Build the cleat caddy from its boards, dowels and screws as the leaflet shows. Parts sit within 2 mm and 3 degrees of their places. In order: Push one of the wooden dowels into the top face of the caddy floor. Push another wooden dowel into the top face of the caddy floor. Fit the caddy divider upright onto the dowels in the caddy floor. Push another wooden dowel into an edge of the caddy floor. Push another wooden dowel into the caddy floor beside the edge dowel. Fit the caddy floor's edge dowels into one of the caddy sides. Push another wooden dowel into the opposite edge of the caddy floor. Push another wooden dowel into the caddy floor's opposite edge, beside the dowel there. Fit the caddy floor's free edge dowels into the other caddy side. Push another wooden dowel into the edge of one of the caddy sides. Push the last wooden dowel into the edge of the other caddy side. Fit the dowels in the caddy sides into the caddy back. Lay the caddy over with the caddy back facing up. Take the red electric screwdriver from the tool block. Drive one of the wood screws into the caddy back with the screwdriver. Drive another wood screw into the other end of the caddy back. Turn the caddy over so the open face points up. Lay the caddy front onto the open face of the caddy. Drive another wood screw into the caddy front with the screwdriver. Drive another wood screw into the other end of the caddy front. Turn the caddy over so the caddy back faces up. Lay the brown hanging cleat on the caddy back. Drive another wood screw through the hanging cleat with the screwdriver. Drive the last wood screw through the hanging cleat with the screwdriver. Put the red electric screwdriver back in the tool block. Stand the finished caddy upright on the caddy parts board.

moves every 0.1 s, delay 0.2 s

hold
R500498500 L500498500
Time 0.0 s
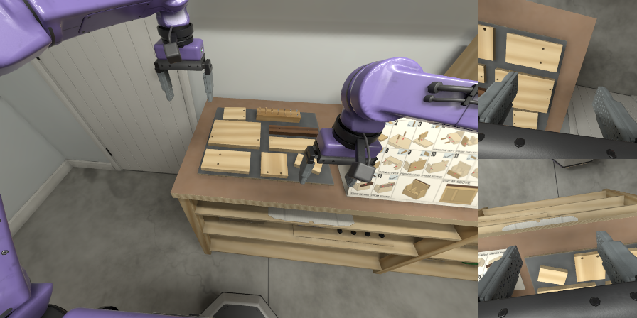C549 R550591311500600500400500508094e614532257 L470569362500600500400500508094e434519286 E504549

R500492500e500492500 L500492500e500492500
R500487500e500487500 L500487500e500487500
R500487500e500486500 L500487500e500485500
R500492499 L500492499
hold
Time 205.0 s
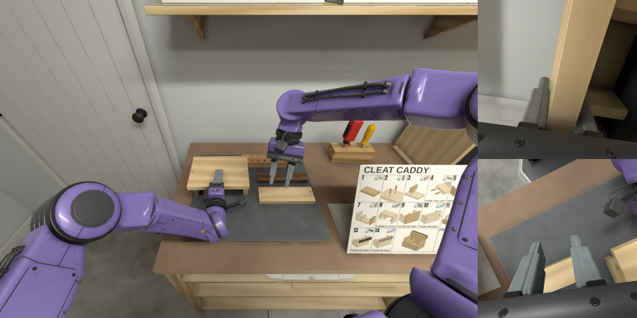C543 R531612341491594467403499526034e582527297 L483635374501501600500600499022e437569290 E485543

hold
hold
L500498498504500500500
L500500498
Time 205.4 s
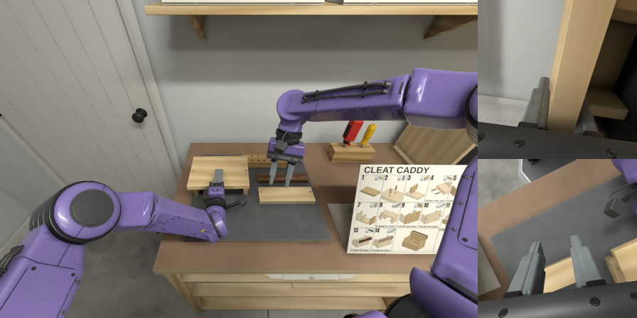C543 R531612341491594467403500526034e582527297 L483635374501502600500600498022e437568290 E485543

L500500498504500500500e498509501
hold
hold
hold
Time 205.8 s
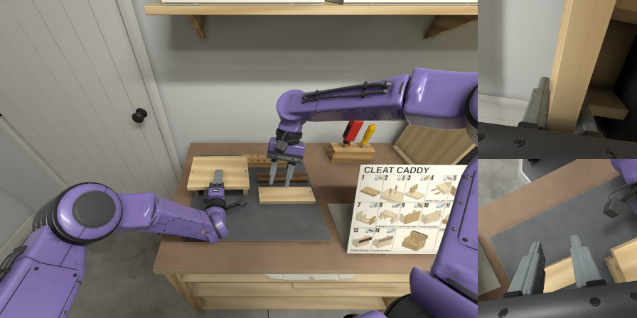C543 R531612341491594467403499526034e582527297 L483635374500500600500600500022e437570290 E485543

hold
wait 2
L500499498
hold
hold
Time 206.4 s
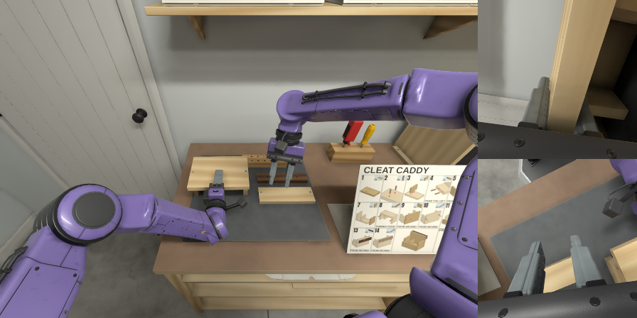C543 R531612341491594467403499526034e582527297 L483635374501500600500600500022e437571290 E485543

L500499499502500500500
hold
L500499499502500500522
hold
hold
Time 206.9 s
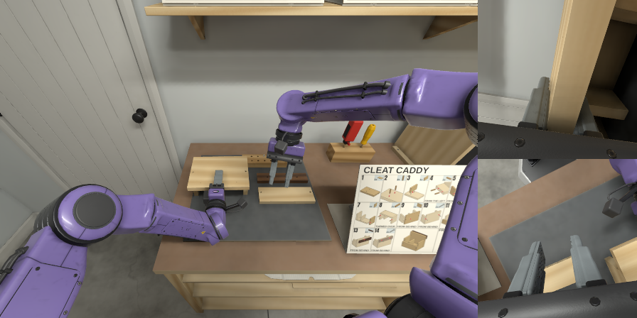C543 R531612341491594467403499526034e582527297 L483635374501499600500600501025e437571291 E485543

hold
hold
hold
L500500498
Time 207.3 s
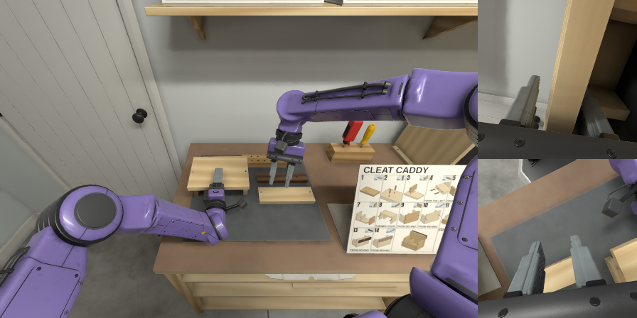C543 R531612341491594467403499526034e582527297 L483635374501497600500600503044e437572291 E485543

L500499487
L500498473
L500496455e484492498
L500494442e488490498
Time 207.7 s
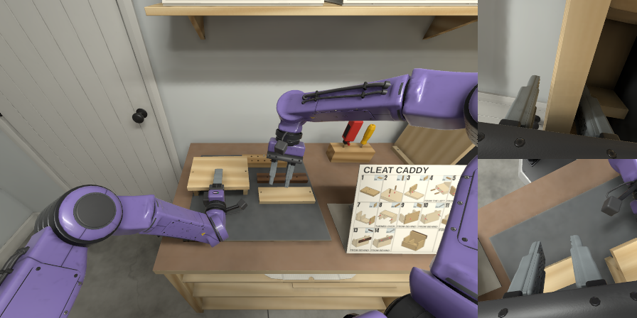C543 R531612341491594467403499526034e582527297 L483635369501498600500600502044e436571291 E485543

L500494437e489492498
L501494439e487495498
L500495449e488502499
L500496460e487506499
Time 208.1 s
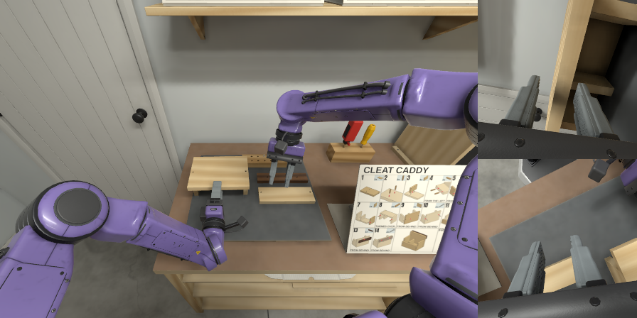C543 R531612342491594467403499526034e582527298 L483633352501498600500600502044e432568290 E485543

L500497474e490506499
Re497499499 L500499486
hold
hold
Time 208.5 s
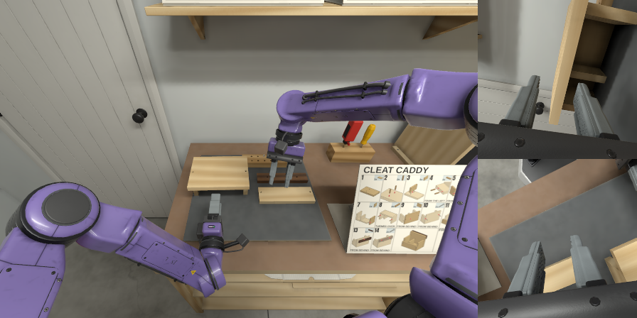C543 R531611341491594467403499526034e582527297 L483632342501498600500600502044e428569290 E485543

hold
hold
hold
hold
L500501501
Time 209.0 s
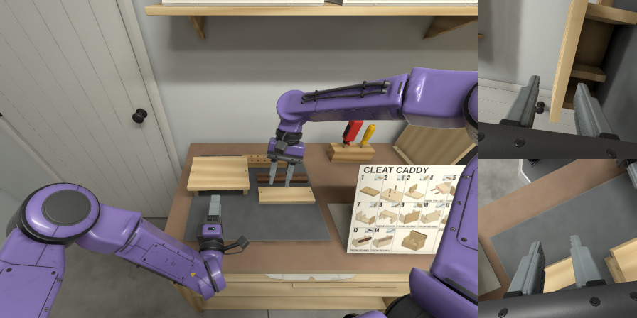C543 R531612341491594467403499526034e581527297 L483632341501497600500600503044e428569290 E485543

hold
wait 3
B500500503
B500500509
R499500500 B500500517
